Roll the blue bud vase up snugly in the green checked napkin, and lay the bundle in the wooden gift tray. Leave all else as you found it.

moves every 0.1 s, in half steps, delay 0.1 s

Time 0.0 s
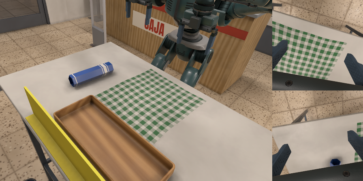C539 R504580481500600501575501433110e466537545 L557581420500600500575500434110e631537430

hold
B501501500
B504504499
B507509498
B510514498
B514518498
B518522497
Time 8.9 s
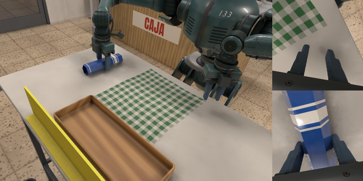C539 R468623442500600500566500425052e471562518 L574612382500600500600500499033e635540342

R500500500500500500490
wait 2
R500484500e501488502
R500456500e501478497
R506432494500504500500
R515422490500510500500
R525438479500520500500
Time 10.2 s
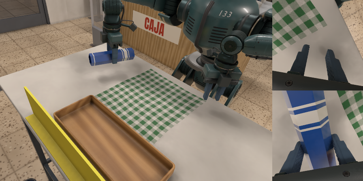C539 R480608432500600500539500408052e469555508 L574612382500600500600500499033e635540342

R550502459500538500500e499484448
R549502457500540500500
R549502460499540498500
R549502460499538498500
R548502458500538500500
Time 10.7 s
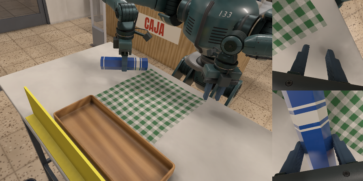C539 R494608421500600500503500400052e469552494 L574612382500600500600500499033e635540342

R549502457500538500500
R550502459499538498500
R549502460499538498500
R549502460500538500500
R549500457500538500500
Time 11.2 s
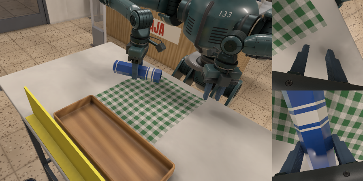C539 R508610409500600500467500406052e472551478 L574612382500600500600500499033e635540342

R549500457500538500500e522490445
R549502460498538501500e524488448
R547506461498538501500e525494450
R545514462499536498500e527502449
R535528472499526498500
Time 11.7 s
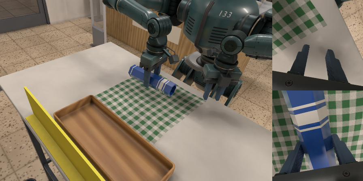C539 R521611398499600500435500424052e478549462 L574612382500600500600500499033e635540342

R517540486500514500500
R506546494
R500544500
R500530500
R501514502
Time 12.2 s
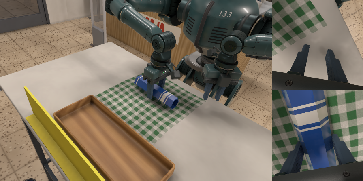C539 R525622395500600500428500430052e481554456 L574612382500600500600500499033e635540342

hold
hold
R500502500500500500514
hold
hold
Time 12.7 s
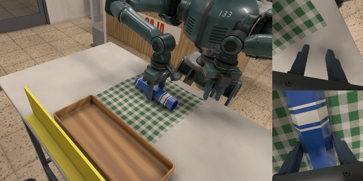C539 R525623395499600500428500430060e481555456 L574612382500600500600500499033e635540342

hold
R500486500 L499500503
R500460500 L497502506
R499440503 L496504509
R499430507500498500500 L495504512
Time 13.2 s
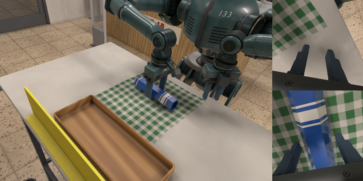C539 R525617395500600500428500430066e481553456 L573612383500600500600500499033e634540342

R498444522500488500500 L494504515
R498472547500476500500 L494506515
R499498564500468500500 L494508517
R499506569500466500500 L493508520
R502508570502466499500 L492508523
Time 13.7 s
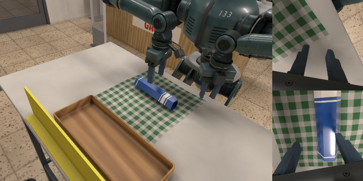C539 R524608406500600499443499418066e477548464 L572614387500600500600500499033e628539342

R502510570502466499500 L492508523e471492502
R500510571500464500500 L493510520e472492504
R499508569500464500500e483500553 L494512517e474498503
R499508569503466501500 L494514515e478502498
R499508569503466501500 L498516508e485508497
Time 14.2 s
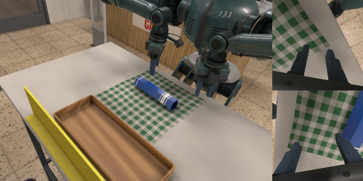C539 R524611425500600499473499404066e472550478 L570617393500600500600500499033e620538342

R499514564500466500500 L499516503e492506498
R500526557500472500500 L498514501
R500536541502480499500 L498512501
R500546521 L500510500
R500538504500498500500 L502506499
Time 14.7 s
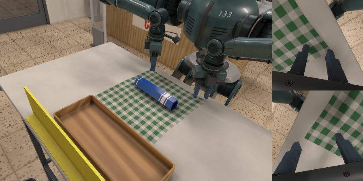C539 R524617440500600500499500400066e469553491 L569621393500600500600500499033e617540342

R500518500
hold
hold
R500500500501500502467 L499502498
R498504501 L499506498
R499510503500500500500 L502512499
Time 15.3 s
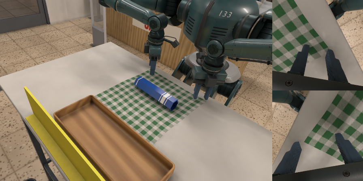C539 R524621440500600500499500400064e469556491 L569621393500600500600500499033e617540342

R499512503 L502514499
R500512500 L501514502
R500512500 L500514500
R500512500 L500512500
R500508500
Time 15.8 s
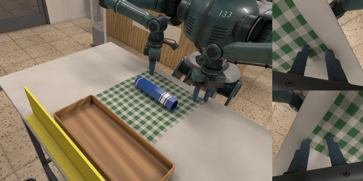C539 R524624441500600500499500400033e468558491 L570624393500600499600500499033e616542342

R500508500 L500508500
L500506500
R500506500 L500504500
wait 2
R500506496500500500490 L496504500501500502490
R499504489500500500490 L489504501501500502490
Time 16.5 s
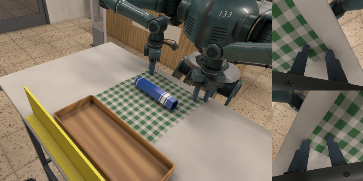C539 R524624440500600500499500400034e468558491 L570624393500600499600500499033e616542342

R498504485499500498490 L484504500500500500490
R500504484499500498490 L484504500502500499490
R499504487498500501490 L487504501500500500490
R500504491498500501490 L493504499501500502493
R498504496500502500493
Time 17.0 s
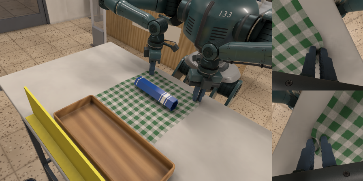C539 R524624437500600500499500400011e469559488 L566624393500600500600500499005e613542342

R499504498500502500494 L499504498500500500500
hold
hold
R496494497494506494500 L495494496506494503500
R492482493491514487500 L491482491512486509500
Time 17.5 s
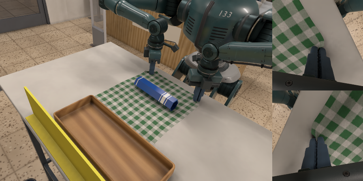C539 R524624437500600500498500400002e469559488 L566624393500600500600500499003e614542342

R489468488486520483500 L487466489517478514495
R488460486484524479500 L487460489522476515500
R488456486483526477500 L486458487522474515500
R484458484484528479500 L484458484522472515500
R483462482488530479500 L481462483522470511500
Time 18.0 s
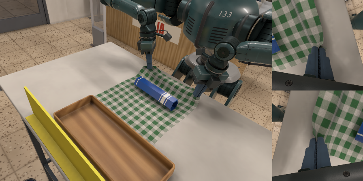C539 R521615434517597484476488404002e468559503 L563614390485597517597512522002e630545341

R480468481493530479500 L480468481522470506500
R478474480497532481500 L478474480520468503500
R477478479499534482500 L477478479518466499500e514494504
R478478476501534481500 L477478479519466497500e506494503
R476478477501534481500 L474478478519466497500
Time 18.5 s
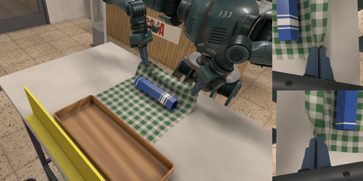C539 R515607428527592473446492416002e469559512 L557606385474592528585508552002e640546341

R476480477502534483500 L476480477517466498500
R476484477504534486500 L476484477513466495500
R477492479509532491500e499484487 L477492479509466491500
R477498479513532495500e497484474 L477498479503466485500
R479504478518532499500e496484463 L477504479499468482500
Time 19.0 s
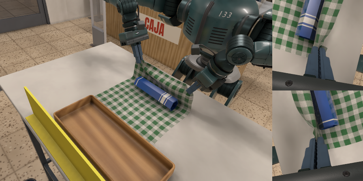C539 R508603422530590469422504438002e469558512 L550602378469590530564496577002e639546341

R479508479520532503500e496484459 L478508480497468481500
R478508480520532503500 L480508481497468481500
R478506480519532501500 L480506481497468481500
R480510481520532503500 L478512480496470480500
R481516483521530505500 L479516482495472478500
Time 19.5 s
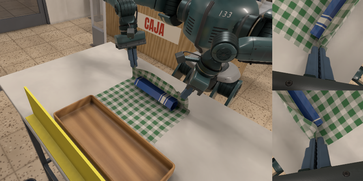C539 R502604416520596478407512466002e469554501 L545604373479596520536488592002e629540342

R482522485524526507500 L482522485492472477500
R485526485525524509500 L486526487489474476500
R487528484525524509500 L486528487489478476500
R486528487525522509500 L487528489491478475500e436488517
R490524490520518507500 L490524490493482479500
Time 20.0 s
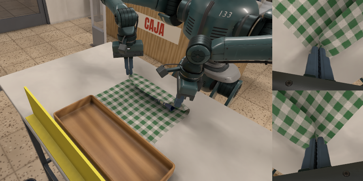C539 R498611412509600498401509493002e470551487 L540611368498600509510491599002e613537344

R493516492513514507500 L492516493492486486500
R496508497506508503500 L496510497496492493500
hold
R500500500500500500500
hold
R500500500500500500540 L500498500500500500540
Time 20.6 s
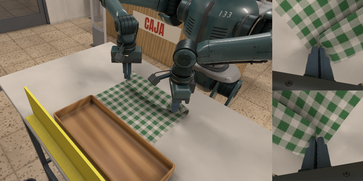C539 R497614410506600506400506502002e471551480 L539614367506600506501494600002e604536346

R500486500500498500540 L500486500500500500540
R500466500500498500540 L500466500500502500540
R505464502495492503540 L502466504498510505540
R511480503485480506540 L503480510494520515540
R515494503480472509540 L505492513493526520540
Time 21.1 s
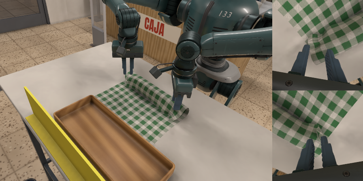C539 R498608411504600503400504497019e471549480 L539608368503600505506495600036e606534347

R515500503480472509540 L506498515491528521535
R517500502480472509540 L504502516491530521500
R518502504480470509534 L504502516492530523500
R518502504478470510500e496500530 L504500516492530523500e536500494
R517500502478470510500 L504500516492530523500e532500496
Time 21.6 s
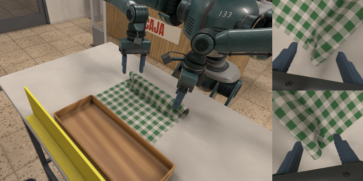C539 R502608411498599483405493469064e470550488 L540608372483599498533508594075e615533345

R518498504480470509500 L505500518493530520500
R518500504480470509500 L507500517493530520500
R518500504480470509500 L504498516492528523500
R518500504480470509500 L505498518492528523500
R520500503478470510500 L505500518491530521500
